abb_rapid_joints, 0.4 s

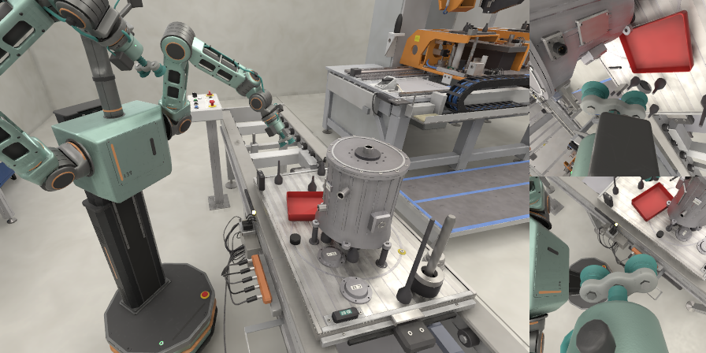R joints 153 32 87 84 66 -69 83, 386 -76 686, -1 66 -75, 99 13 11, 40. L joints 156 -16 -34 121 -30 -7 -106, 539 355 364, 55 12 -83, -83 21 -52, 40. Torso joints 712. Camera 994 -561 830, -45 73 -51, 86 52 -1
T_ROB_R: MoveAbsJ [152.7,31.6,86.6,84.4,66.0,-69.2,83.3], vmax, fine, tool0;
T_ROB_R: g_MoveTo 40.0;
T_ROB_L: MoveAbsJ [156.2,-15.9,-34.4,121.4,-29.9,-6.8,-105.7], vmax, fine, tool0;
T_ROB_L: g_MoveTo 40.0;
Set_torso [711.6];

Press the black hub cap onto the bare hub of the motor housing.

T_ROB_R: MoveAbsJ [152.7,31.7,86.4,84.3,66.0,-69.3,83.0], vmax, fine, tool0;
T_ROB_L: MoveAbsJ [146.7,-12.0,-22.3,120.8,-20.5,6.1,-96.1], vmax, fine, tool0;
